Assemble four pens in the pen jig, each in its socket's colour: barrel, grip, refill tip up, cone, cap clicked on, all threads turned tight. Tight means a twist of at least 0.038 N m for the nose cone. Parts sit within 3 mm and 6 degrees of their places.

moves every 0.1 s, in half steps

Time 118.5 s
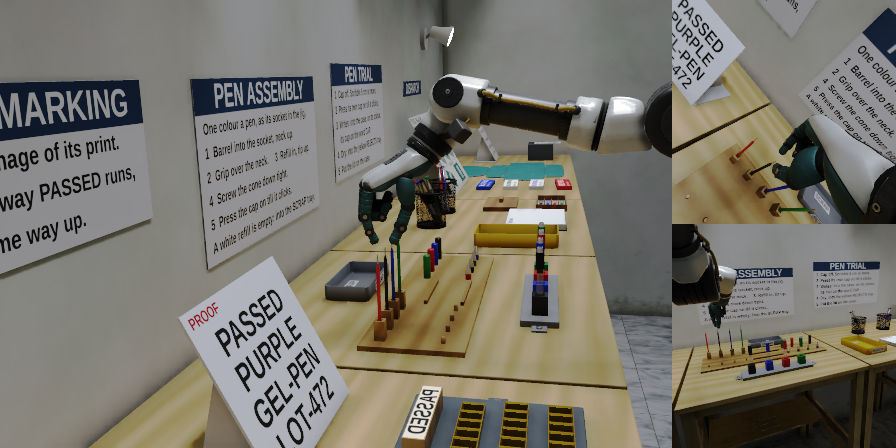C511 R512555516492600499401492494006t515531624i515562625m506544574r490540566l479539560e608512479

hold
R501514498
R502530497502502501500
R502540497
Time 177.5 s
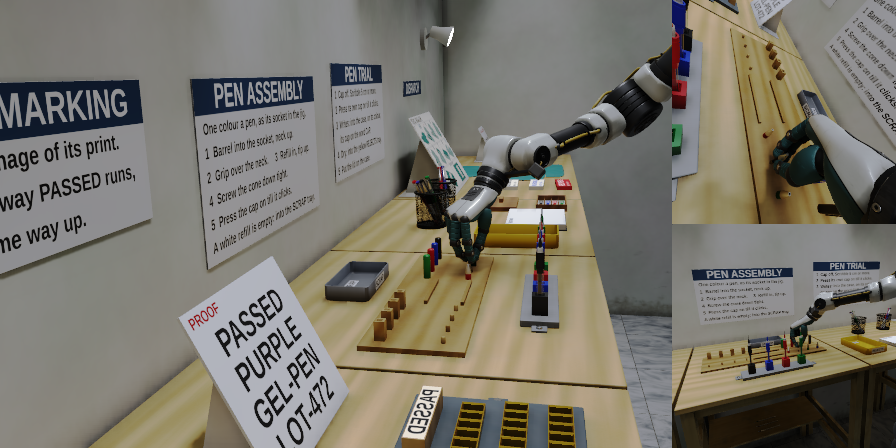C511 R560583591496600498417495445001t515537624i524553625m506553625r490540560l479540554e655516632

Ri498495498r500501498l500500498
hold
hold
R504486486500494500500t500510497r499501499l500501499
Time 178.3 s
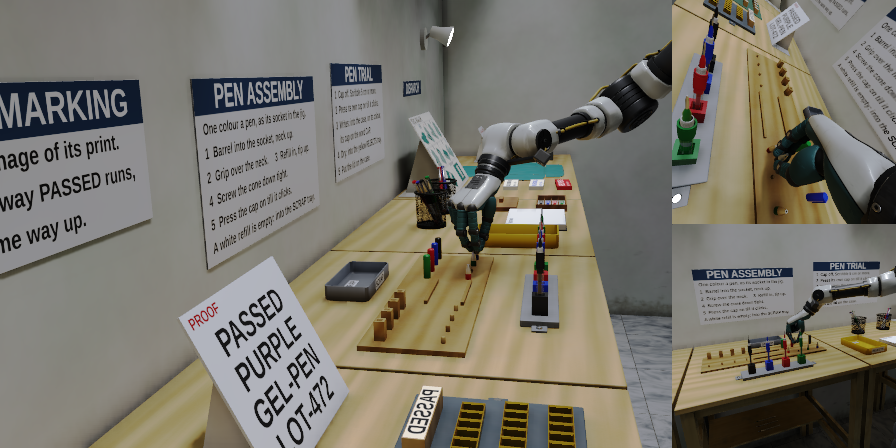C511 R561577585497600496424495435002t515537624i524554626m506553625r490541557l478541552e653514633

R514434432497462501500
R514432432497462501500
R514434432497462501500
R515434431496460499500
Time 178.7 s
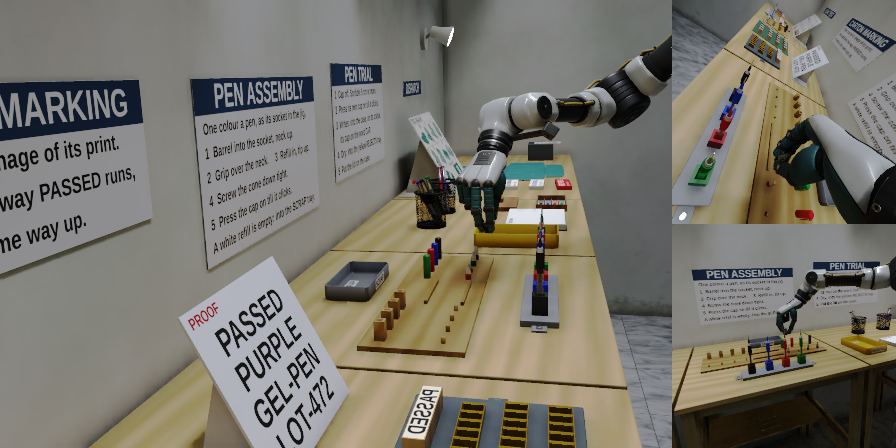C511 R564564571497600494444493418002t515537624i524554626m506553625r490542556l478542551e648512631

R515436431496462499500
R513440430497462501500
R513448430497462501500
R515462431496462502500
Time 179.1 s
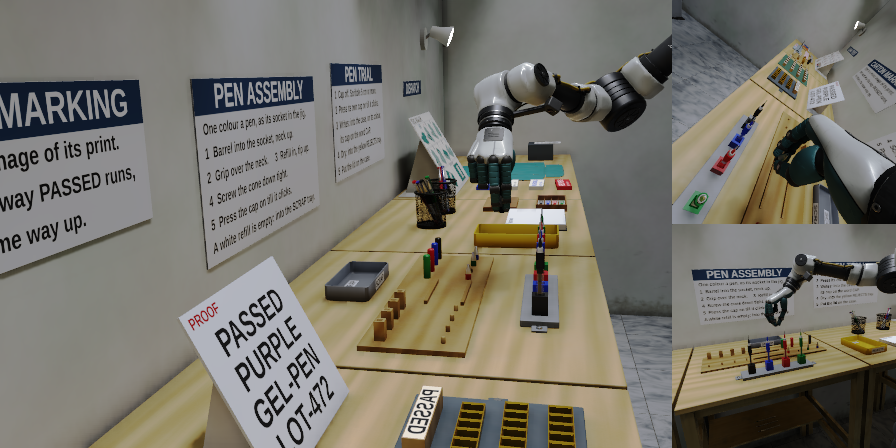C511 R567552557499600491468491406002t515537624i524554626m506553625r490542556l478542551e642513621

R515476431496462502500
R514490432496462499500
R515496431496462499500
R515498431497462501500
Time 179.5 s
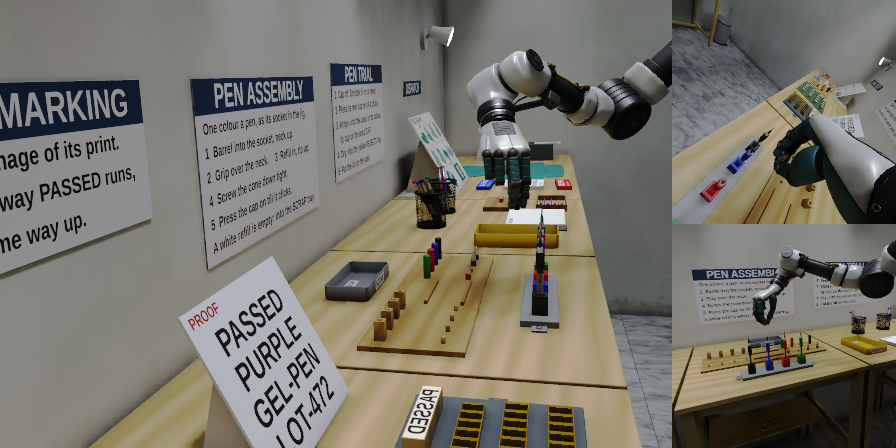C511 R570548541502599488499488401002t515537624i524554626m506553625r490542556l478542551e638516605

R514500432499462502500
R514498432497462501500
R513500437497464501500
R512504450499472502500
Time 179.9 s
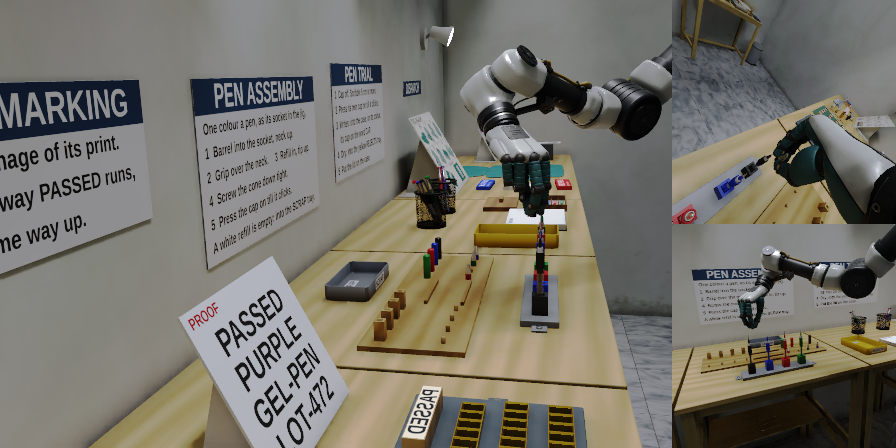C511 R573549527505599487525486404002t515537624i524554626m506553625r490542556l478542551e634514587

R509508468499482502500
R507506486499492502500
hold
hold
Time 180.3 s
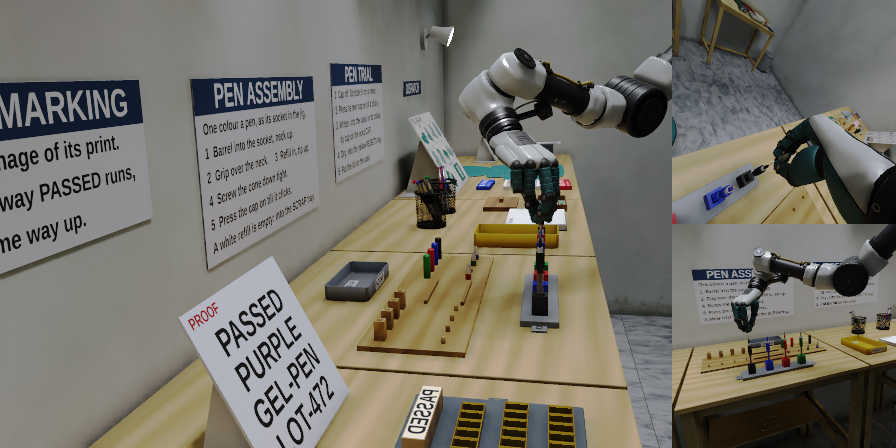C511 R574550523505599487534486407002t515537624i524554626m506553625r490542556l478542551e633513581

hold
hold
hold
hold
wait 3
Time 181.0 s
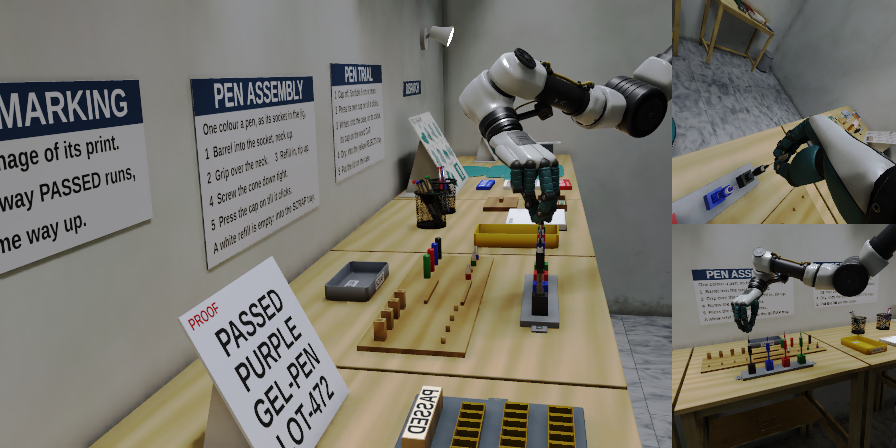C511 R574550523505599486533486407002t515537624i524554626m506553625r490542556l478542551e633513581

R503512499503500499500
R504528501
R506540499
R504542501502500501500
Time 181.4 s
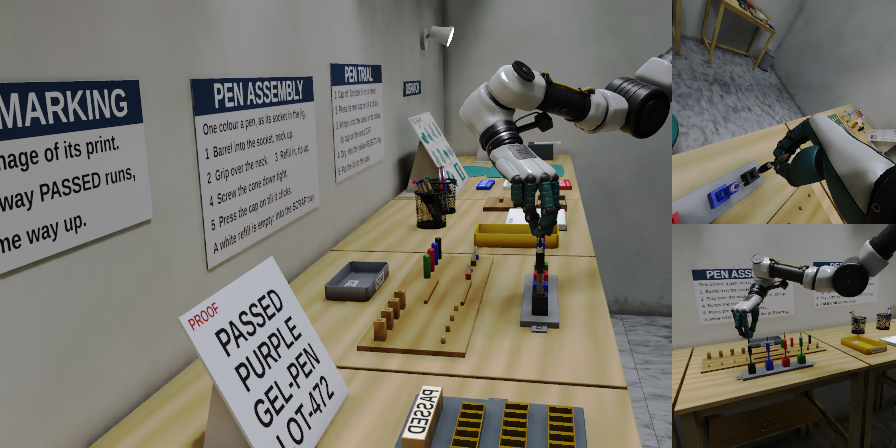C511 R574557523505599488533487407002t515537624i524554626m506553625r490542556l478542551e634513580

R503532499
R503520499
hold
R503500499
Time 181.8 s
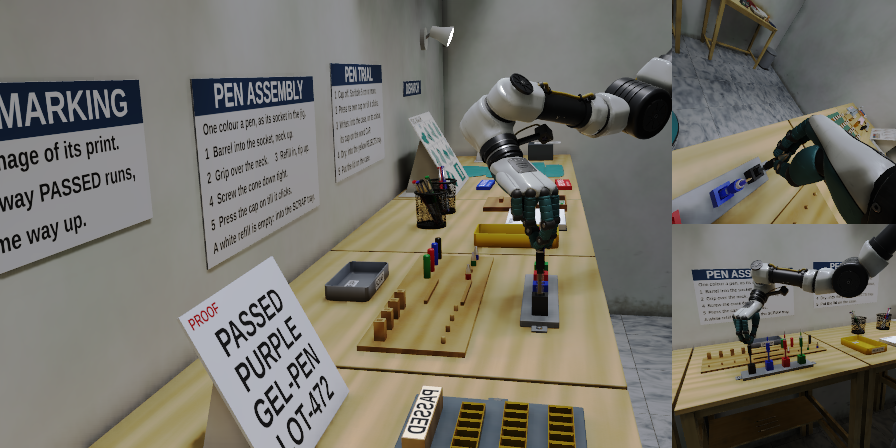C511 R574561523505599488533487407001t515537624i524554626m506553625r490542556l478542551e634514578

hold
hold
R503498499504528501500
R506498499511556502500
R507498500513582502500
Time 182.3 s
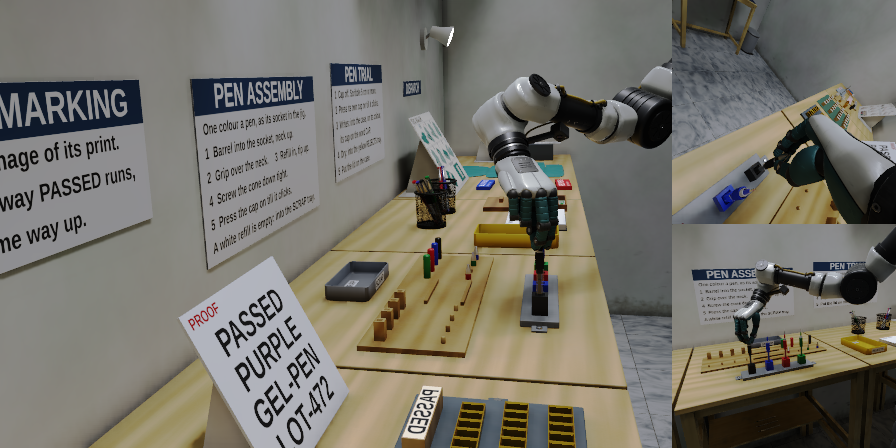C511 R574561523502600492509492401001t515537624i524553625m506553625r490542556l478542551e639518582

R507498497512598501500
R505498496510606499500
R505498496509606497500
R504498498507608497500
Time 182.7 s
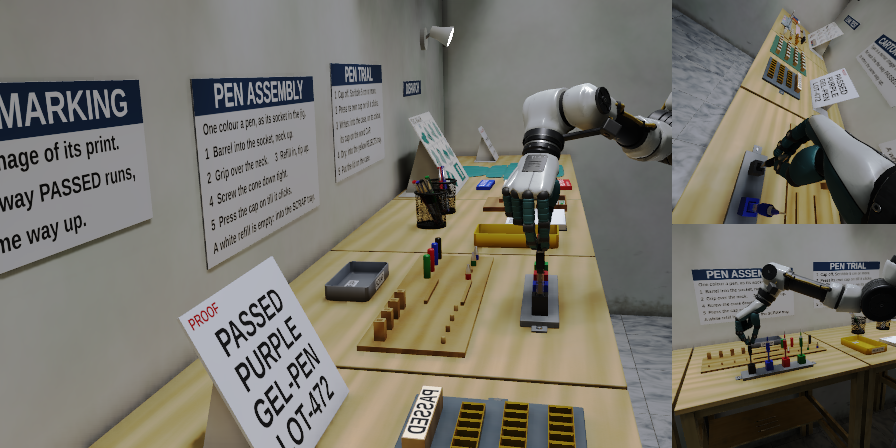C511 R574561523500600499440499420002t515537624i524553625m506553625r490542556l478542551e654529581

R501498498504608498500
R503498499502608501500
R503498499502608501500
R503498499502606501500
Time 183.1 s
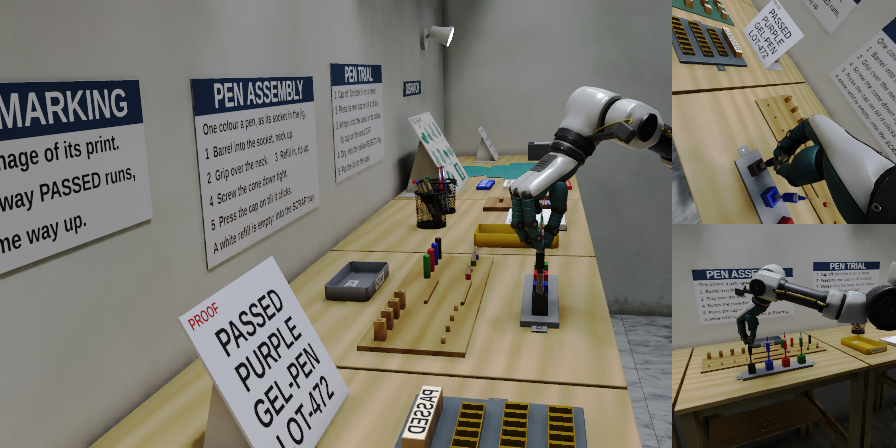C511 R574561523501600499402500483002t515537624i524553625m506553625r490542556l478542551e665532568

R503498499503608499500
R504498498503608499500
R502498497502608501500
R501498498502606501500
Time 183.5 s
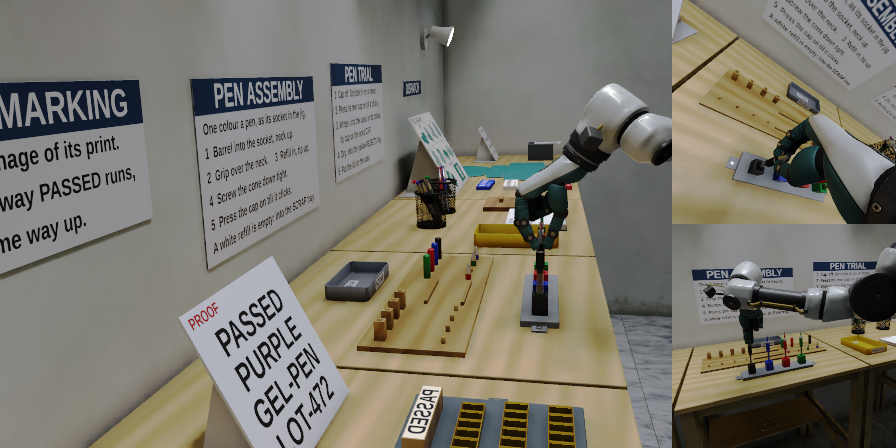C511 R574561523500600500417500555002t515536624i524553625m506553625r490542556l478542551e664526554

R503498499502606501500
R503498499500602500500
R503498499500592500500
R503496502501558498500
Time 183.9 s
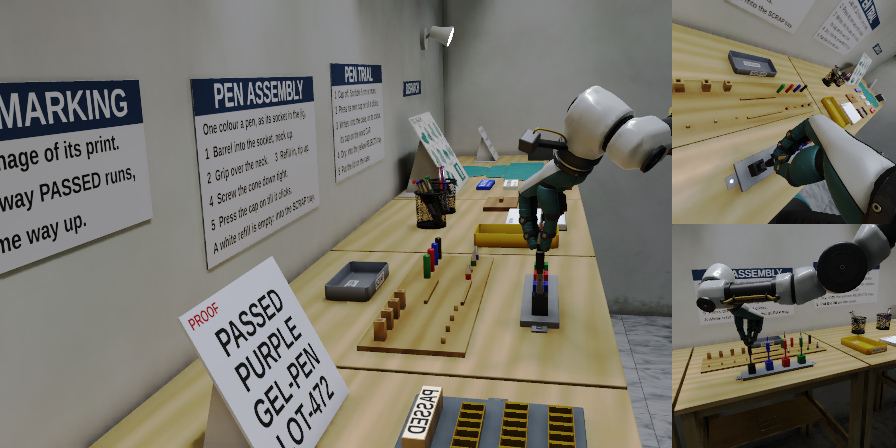C511 R574561523500600500469500595002t515536624i524553625m506553625r490542556l478542551e651511543

hold
R504498501500504500500t500508497m500496498r500501499
Rt500507498i499496498m500497498
Rr500501500
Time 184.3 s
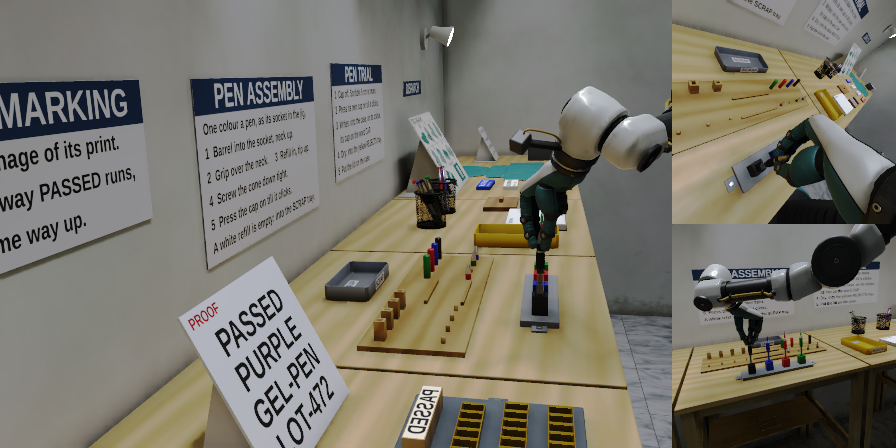C511 R574561523500600500474500597002t514536624i524553625m506553625r490543556l478542551e649508542

R503498499500484500500t500504499i500498499m500499499
R501496498500456500500t500501500i500500501m500500501r500499500
R503498499500426500500t500498500i500503501m500502501
R504498501500404500500t500496500i500504500m500504500
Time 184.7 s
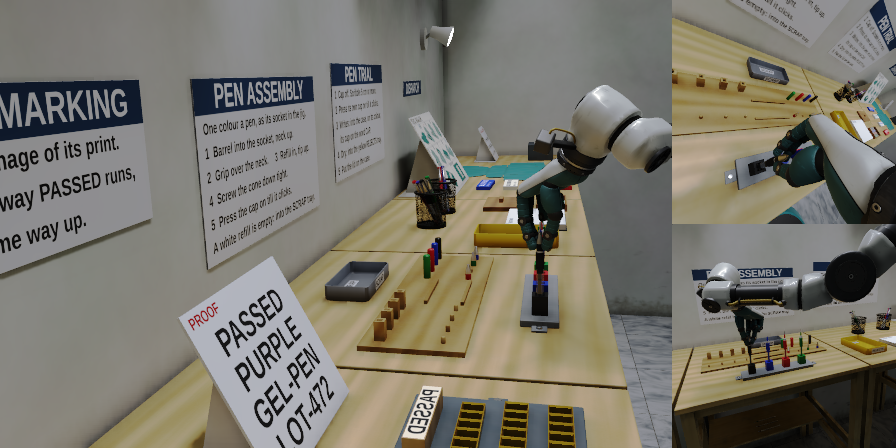C511 R574561523501600500441500581005t514534624i524555626m506554626r490542556l478542551e655516545

R504498501499392502500t500494500i500509500m500509500r500499502l500499501
R502496501499388502500i500508500r500499504l501498505
R502496501499388502500t501500500i500504500m500504500l500499504
R502494501499388502500r500499506l501498504
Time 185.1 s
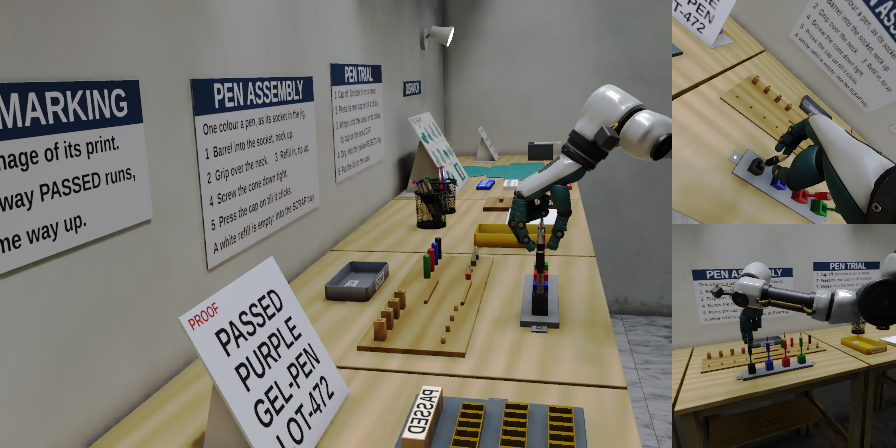C511 R574562523501600500401501515017t515530624i524562626m506562626r490541560l478540555e666528558

R502494501499386502500l500499504
R503496499499388502500r500500504l501499504
R503496499500388500500r500500502
R501496498500388500500r500500502
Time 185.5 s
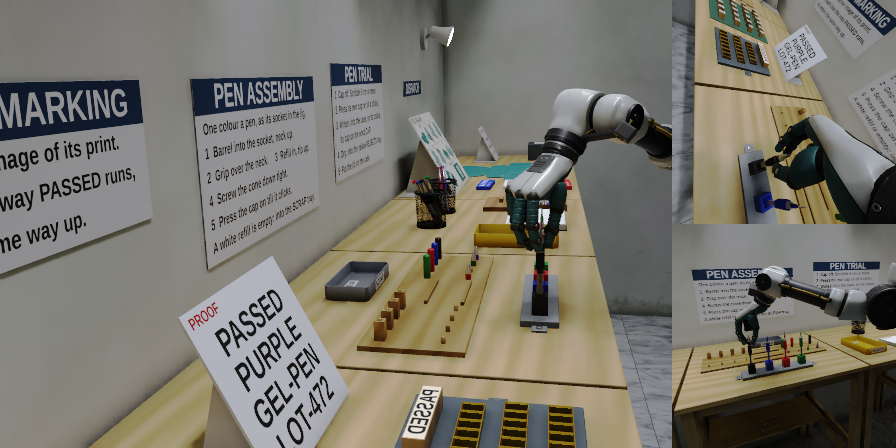C511 R574561523500600501420501440015t515532624i524562626m506562625r490540565l479539559e662532573

R501496498500386500500
R503496499498386499500l500500501
R503496499498386499500
R502494501498386499500
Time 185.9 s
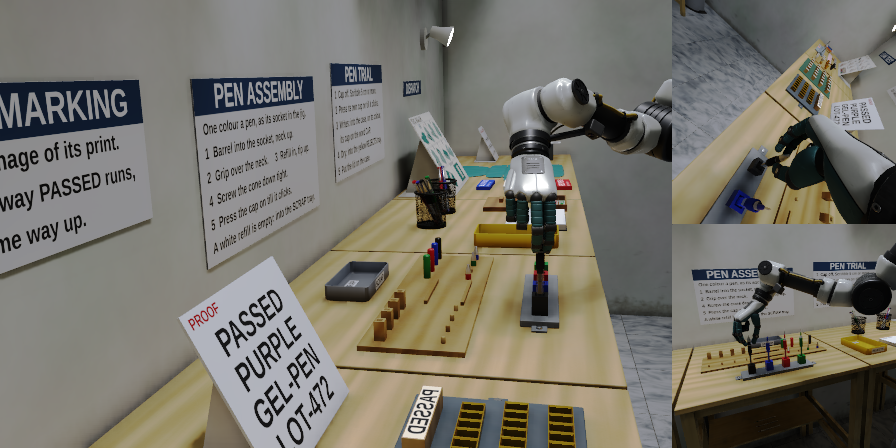C511 R574562523499600501478501402015t515532624i524562626m506562625r490540566l479539560e648525581

R503494499499392497500
R503494499499402497500
R504494498498420499500
R504492501498452499500
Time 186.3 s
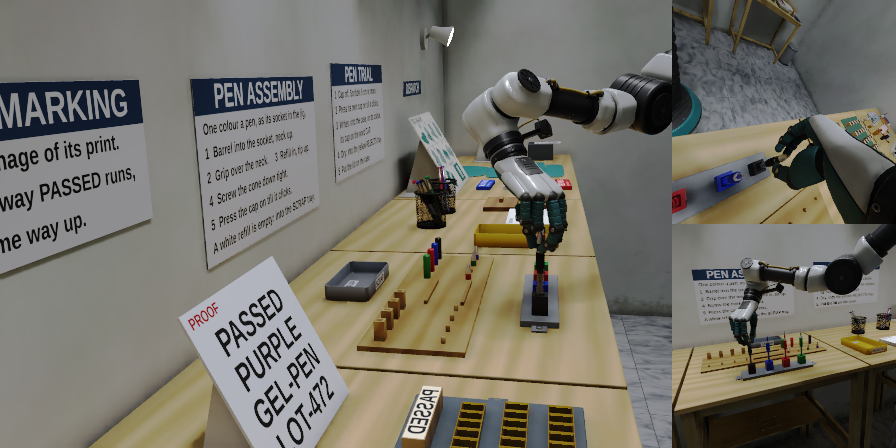C511 R574562523500600500545500411015t515532624i524562626m506562625r490540566l479539560e634511571

hold
hold
hold
hold
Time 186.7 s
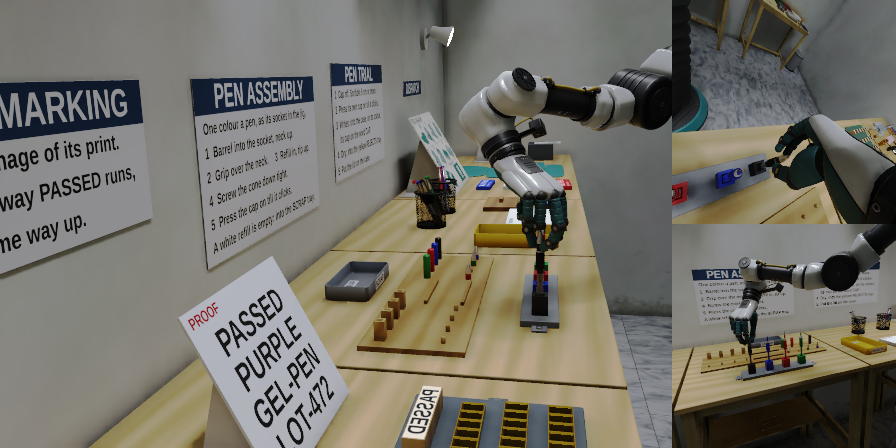C511 R574561523500600500552500415015t515532624i524562626m506562625r490540566l479539560e633509570

hold
R502498497500502500500t500505500i500494500m500495500
R503498499502504501500
R503496499502506501500t500505500i500494500m500495500
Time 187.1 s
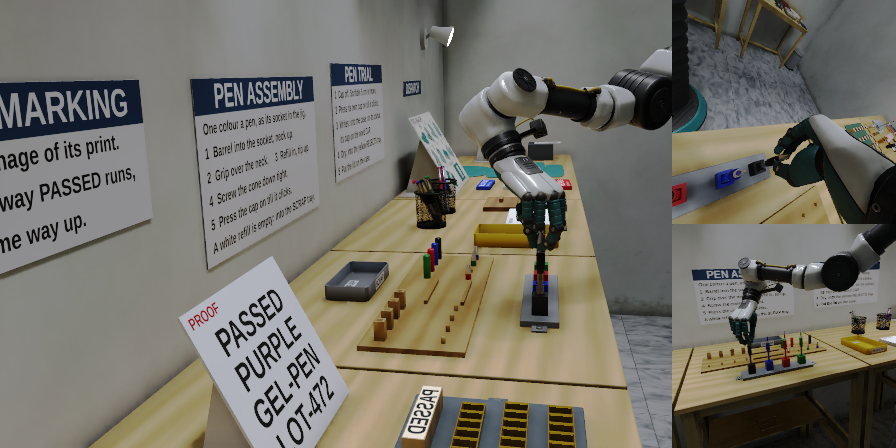C511 R574561523500600500550500414007t515536624i524557626m506558626r490540566l479539560e633509570

R504496501500508500500t500505500i500494500m500494500
R504498501500508500500t499500500i500494500m500494500
R502498501500510500500t500502499i499498499m500499499
R503498499500532500500t501507497i499498498m500499498l500501499
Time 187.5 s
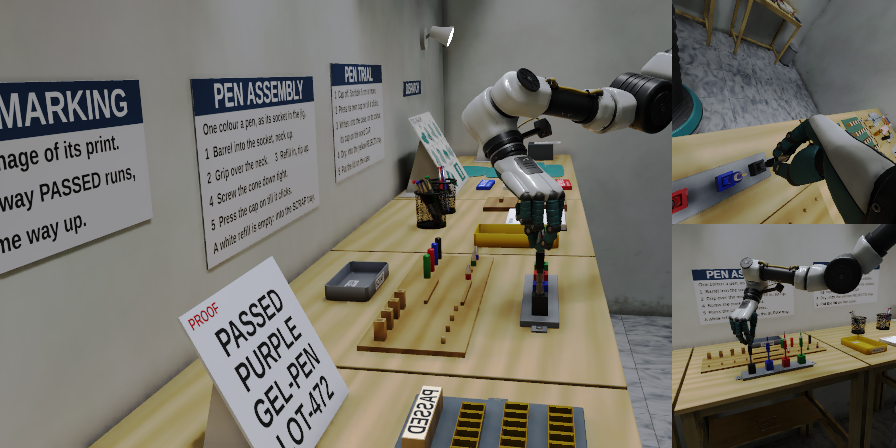C511 R574561523500600500543500410004t515535625i524553626m506555626r490540566l479539560e634511571

R503498499500558500500t502513496i499498498m500498498r500500497l501500497
R504496501499584502500t501513496i499496498m499495498
R504496501499600502500i498495498m499494497r500500497l501500497
R506496499500608500500t501510497r500500497l501500497
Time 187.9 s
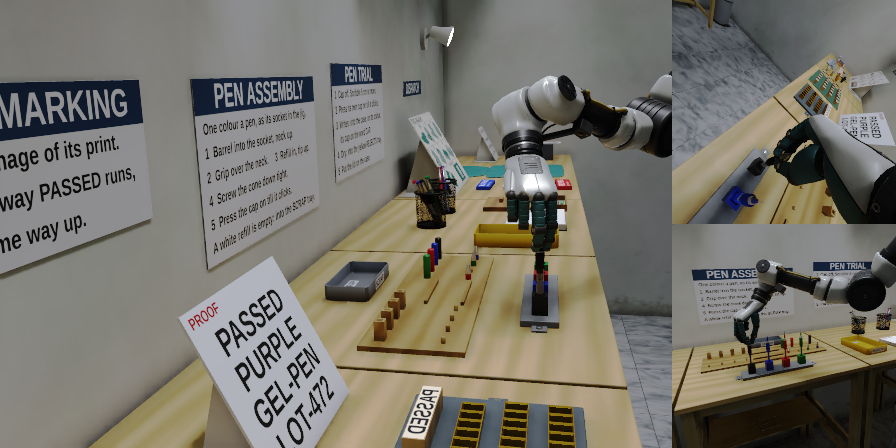C511 R574562523500600500483500401001t515539624i524554625m506556625r490540562l479539556e644523581

R504496498500610500500
R502496497500610500500r500500497l500500498
R501496498502610501500r500500497l500500498
R501498498502612501500
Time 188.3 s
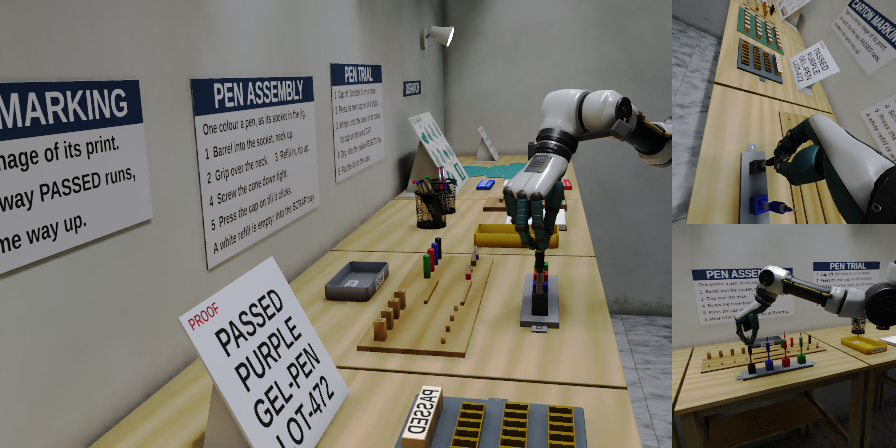C511 R574561523501600500425500434001t515538624i523554625m506555625r491540559l479539554e659531577

R501498498502612501500r499501498l500501498
R501498498502610501500
R501498498503610499500
R502498497503610499500r500501499l500501499
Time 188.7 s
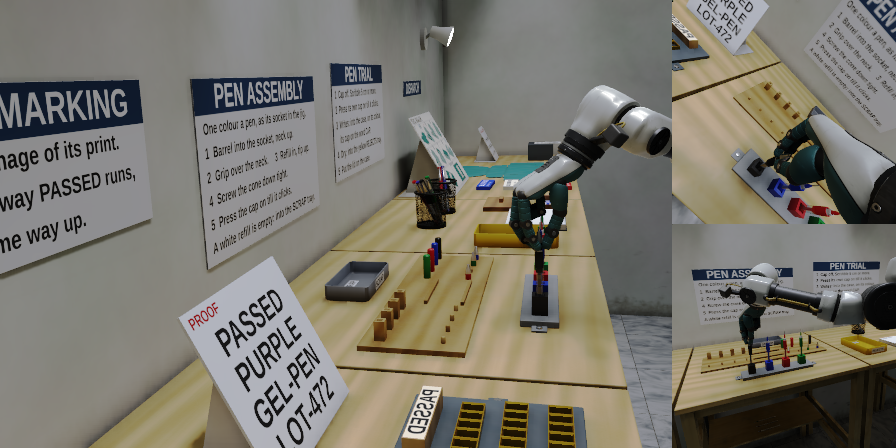C511 R574562523500600499401501516001t515538624i523554625m506555625r490541557l479540552e666530562

R502496497503610499500
R504496498503610499500
R503496499503610499500r500501499l500501499
R503496499500604500500
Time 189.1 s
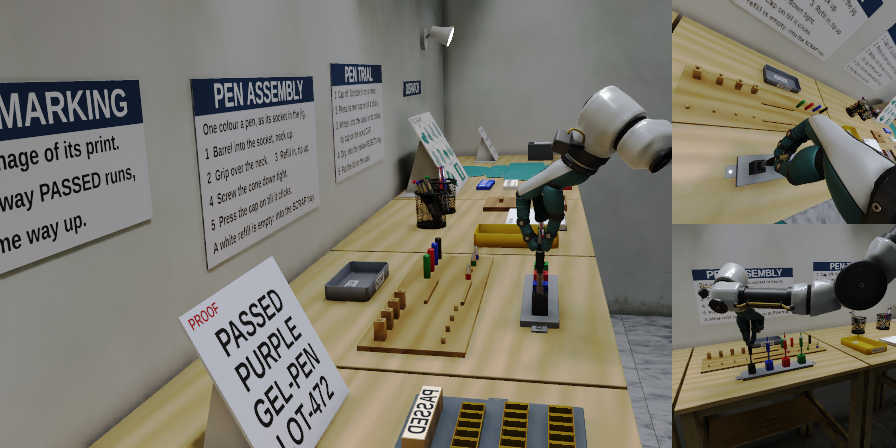C511 R574562523500600500441500581001t515538624i523554625m506555625r490542556l478541551e658520548

R503494499500594500500
R503494502501562498500
R503494502503528499500
hold
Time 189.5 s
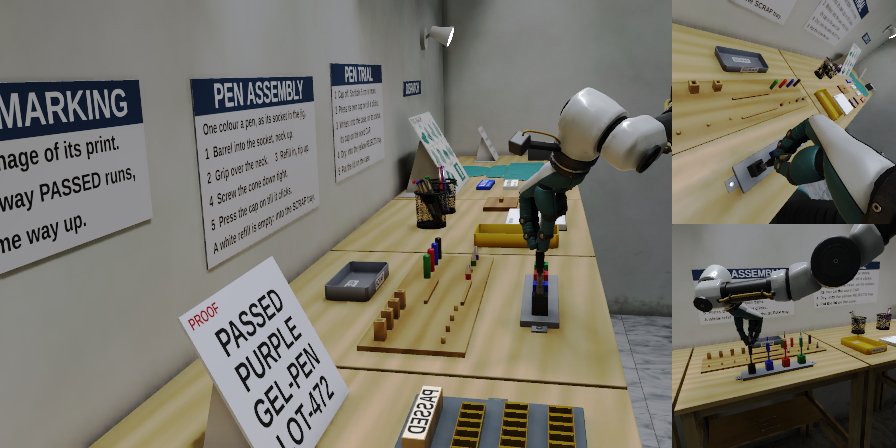C511 R574562523500600500474500597001t515538624i523554625m506555625r490542556l478542551e649508542

hold
hold
R503496499498470499500t500506498i500497499m500497499
R503496499498438499500t500501500i500499500m500499500
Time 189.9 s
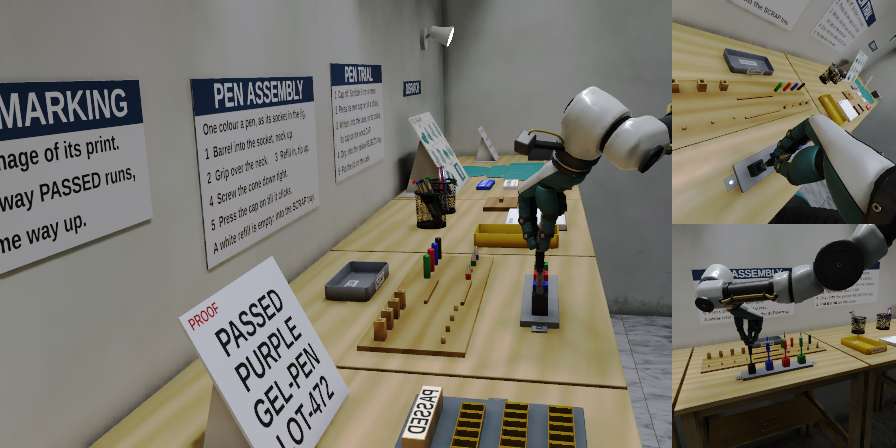C511 R574561523501600500467500595001t515538624i523554625m506555625r490542556l478542551e650510542

R504498501499412502500t500498500i500502500m500502500
R504496501499398502500t500496500i500504500m500504500
R504496501500390500500t500495500i500507500m500506500r500499502l500499501
R502496501500386500500t500495500i500506500m500506500r500497503
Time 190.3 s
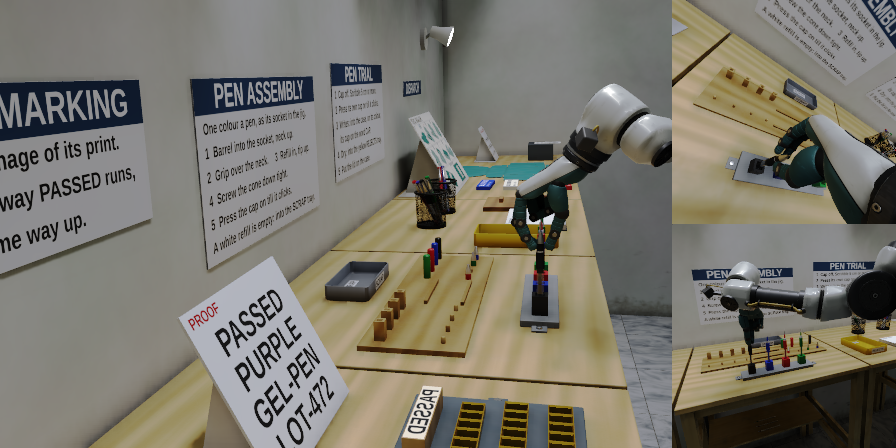C511 R575561523501600500410501544012t515533624i524559625m506560625r490541557l478541551e663525553

R500496500501388503500t500498500m500503500r500499506l500499504
R501496498501386503500i500501500r500499504l501499503
R503496499499386502500r500500503l501499506
R503496499498386499500r500500502
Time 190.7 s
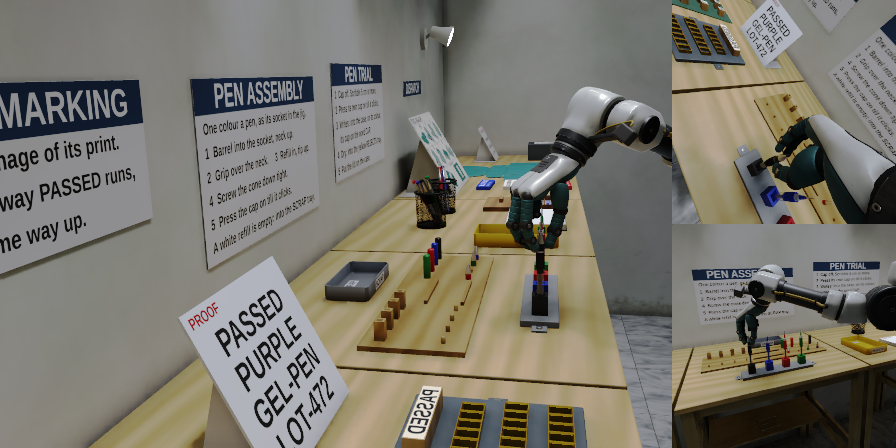C511 R574561523500600501403500475015t515532624i524562625m506562625r490540562l479540555e665532567

R503496499498386499500r500500502l500499504
R503498499500388500500r500500502l500500502
R503498499500388500500r500500502
R501496498499388497500r500500502
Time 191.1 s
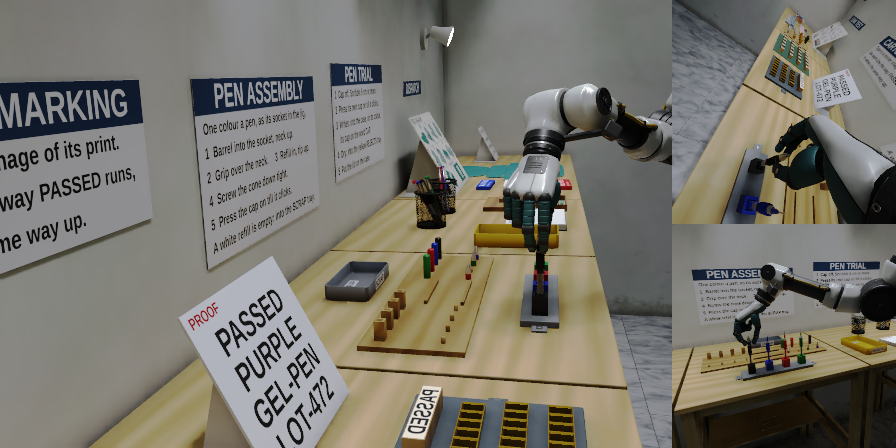C511 R574562523499600501459501409015t515532624i524562625m506562625r490540565l478539559e654529580

R501494498499386497500
R501494498498388499500
R503496499498398499500
R503494499499408497500
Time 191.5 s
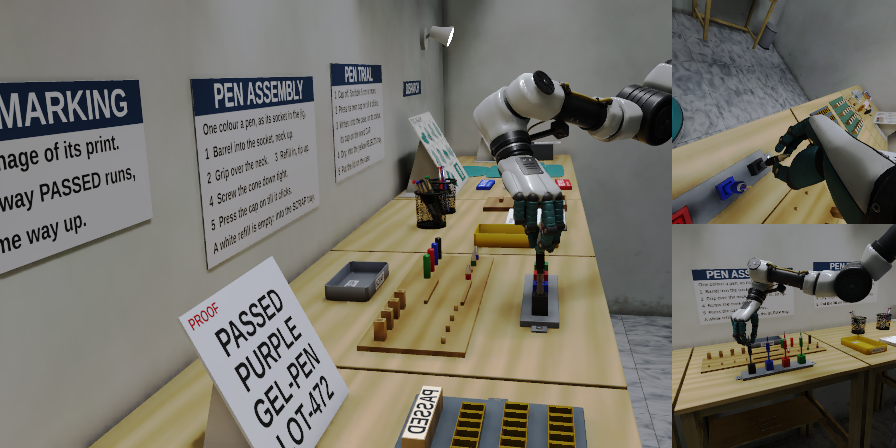C511 R574562523499600500525501403015t515532624i524562625m506562625r490540566l479539559e638517576

R506494499499436497500
R506492499498470499500
R505496503500492500500
hold
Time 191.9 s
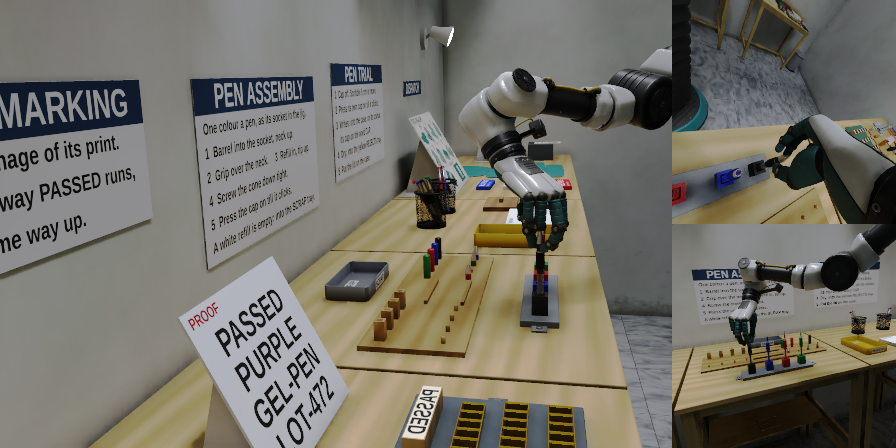C511 R574561523500600500552500415015t515532624i524562625m506562625r490540566l479539559e633509570

hold
hold
R501496498500504500500t500502500i500498500m501498500
R503496499500506500500t500505500i500495500m501495500
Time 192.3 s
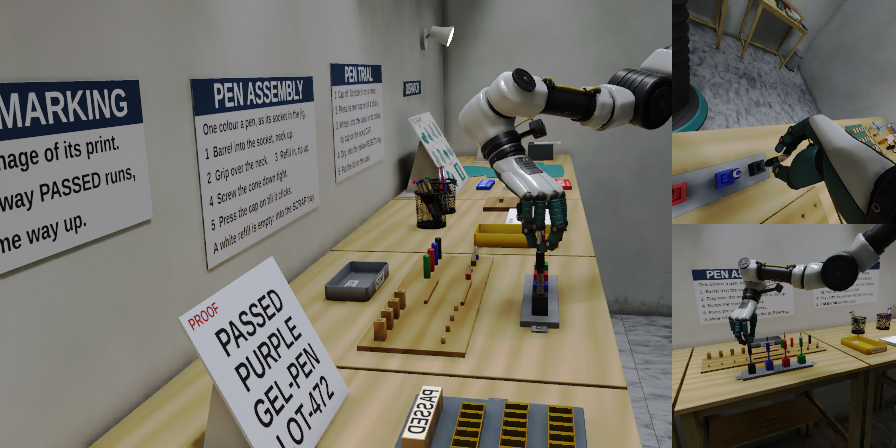C511 R574561523500600500551500414013t515533624i524561625m506561625r490540566l479539559e633509569

R504498501500506500500i500495500
R504498501500506500500t500505500i500495500m500495500
R503496499500506500500t500505500i500494500m500495500
R503496499502512501500t500499500i500494500m500495500
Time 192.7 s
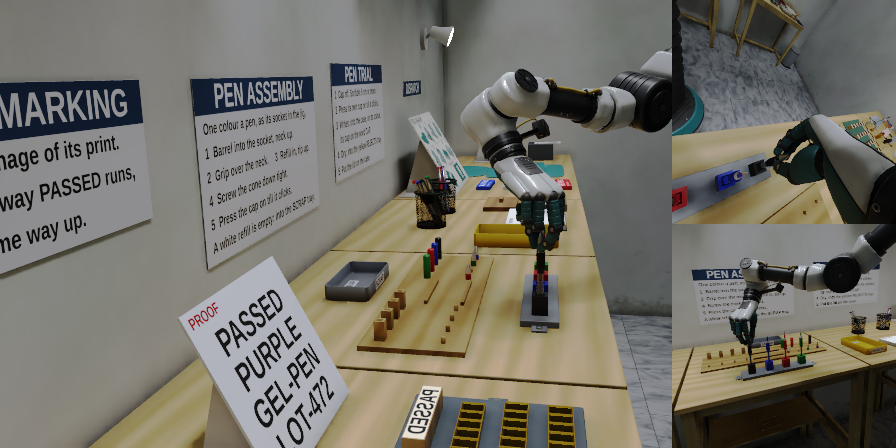C511 R574561523500600500547500412004t515537625i524555626m507556626r490540566l479539559e633510571

R503496499502532501500t500503499i499498499m499499499
R503498499500558500500t501509497i499498498m499498498r500501499l500500499
R503498502499584502500t502515495i499498498m499497497r500500497l501500497
R504498501499600502500t502512496
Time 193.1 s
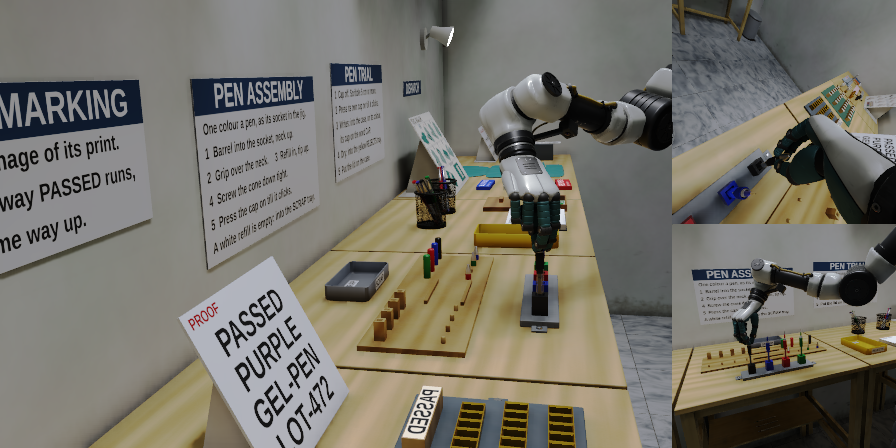C511 R574562523500600501503501400002t515539624i524555625m506556625r490540564l479539557e640519578

R506496499500610500500i499496498m500495497r500500497
R505496496500610500500i499495498m500494498r500500497l500500498
R502496497500610500500l500500498
R501496498500610500500r500500497l500501498
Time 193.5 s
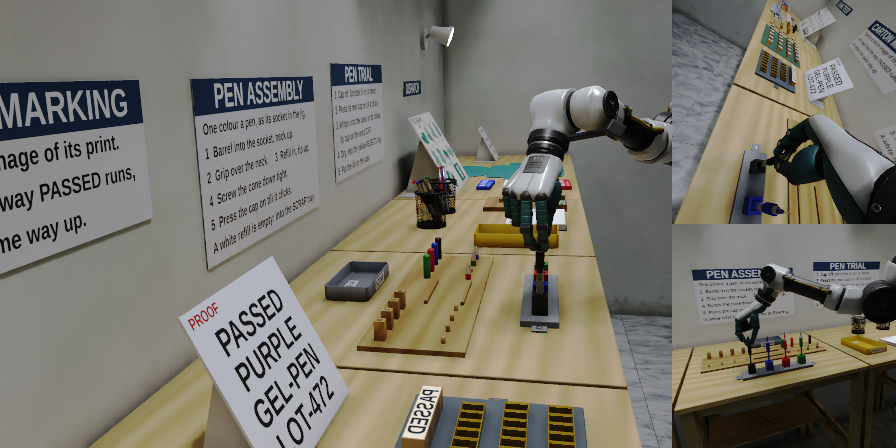C511 R574562523501600500440500420001t515539624i524554625m506556625r490540561l479539555e656530580

R501498498502612501500
R501498498502612501500r500501497l500501498
R502498497502610501500
R504498498503610499500
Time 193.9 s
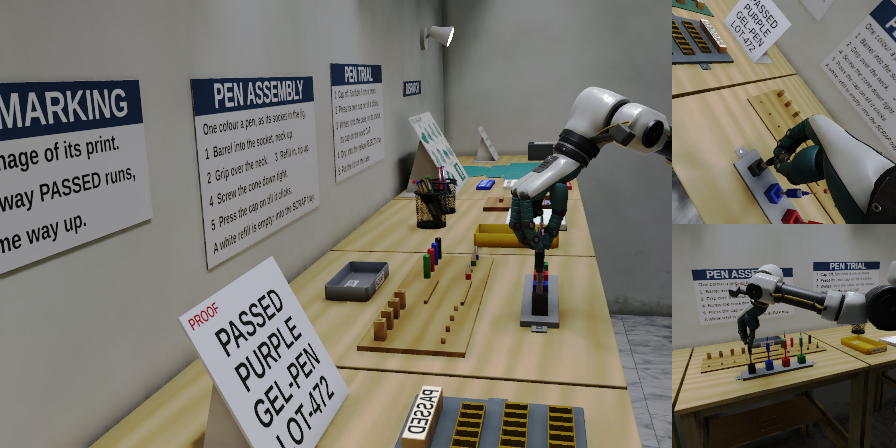C511 R574562523500600499400500496001t515539624i524554625m506556625r491541558l479541553e666532566

R501498498503610499500r499501499l500501498
R501498498503612499500
R501496498503612499500
R503496499503610499500r500501499
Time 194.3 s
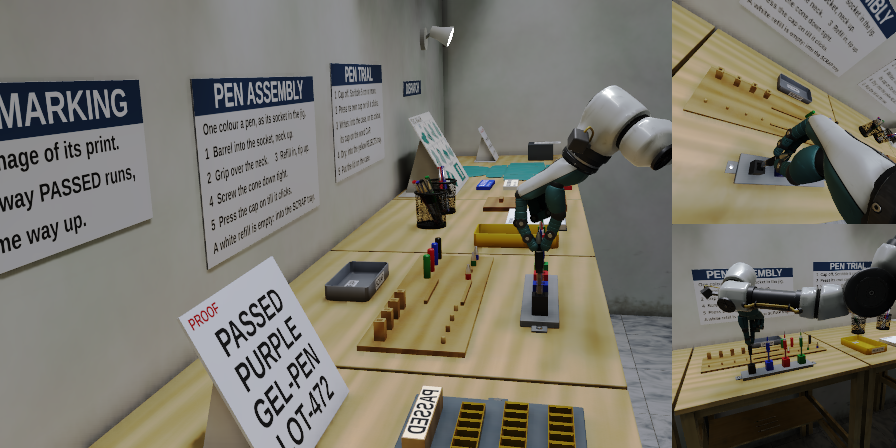C511 R574562523500600499421501561001t515539624i524554625m506556625r490542557l478542551e662523551

R503496499501604498500
R503494499501594498500
R504494501503562499500
hold
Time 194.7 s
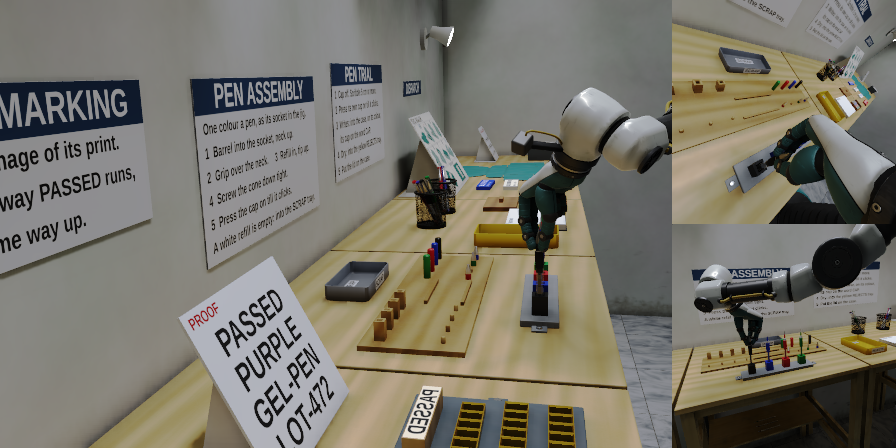C511 R574562523500600500471500596001t515539624i524554625m506556625r490542556l478542551e649509542

R504496501500506500500
R504494501
hold
hold
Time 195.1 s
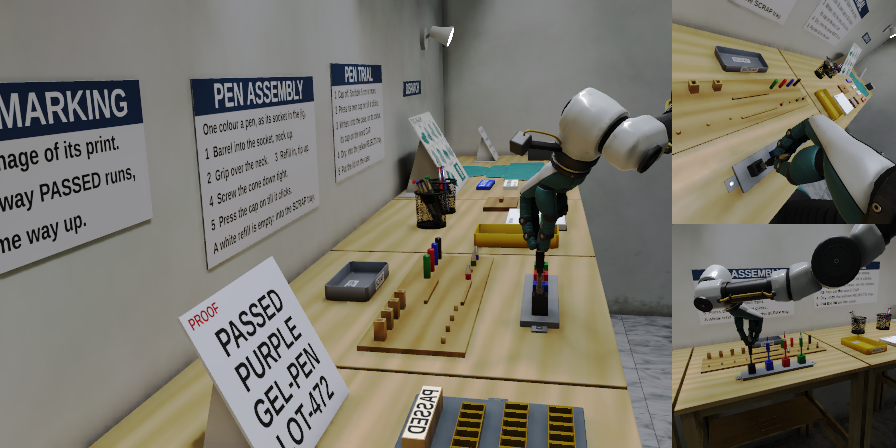C511 R574562523500600500474500597001t515539624i524554625m506556625r490542556l478542551e649508542

R503496499500470500500t500505498i499498499m500497498
R503496499500438500500t500501500i500499500m500499500
R504498501500412500500t500498500i500502500m500502500
R503496499499398502500t500496500i500504500m500505500
